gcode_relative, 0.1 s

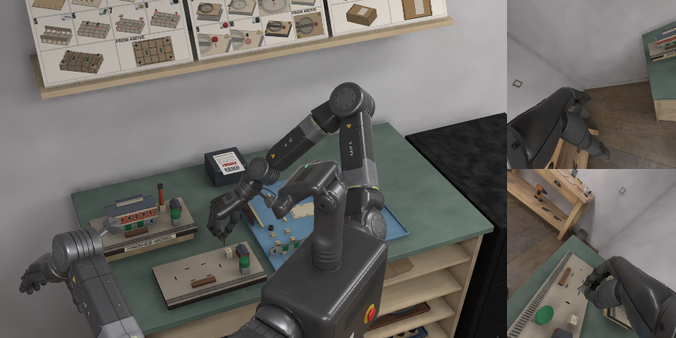R 408 -175 153, 8 10 -99, 55 83 13, 0, tips 15 40 124, 24 53 125, 6 53 125, -10 40 58, -20 38 54. L 381 396 432, 0 0 -100, -100 0 0, 96, tips 15 12 123, 21 -106 124, 4 -106 125, -13 -107 122, -28 -104 102. Base. Camera -453 952 1454, 45 -66 -60, -82 -57 1

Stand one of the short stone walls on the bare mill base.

T1 G91 G1 X0.8 Y0.0 Z-6.3 A0.0 B0.0 C0.0 S0.1
